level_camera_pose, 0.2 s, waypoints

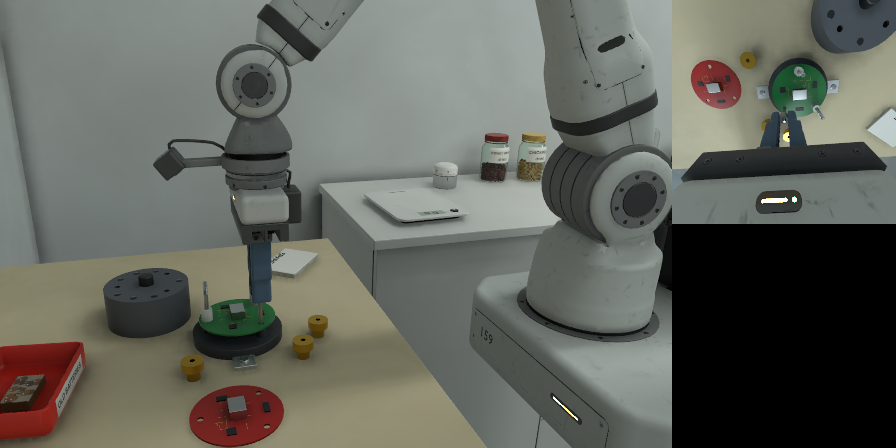R -83 270 571, -1 100 0, -27 0 96, 11. Base. Camera 343, 0 32 95, 100 -1 0
R479567393499600500473500596011 B500500500

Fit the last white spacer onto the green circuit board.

R479569393500600500473500596006
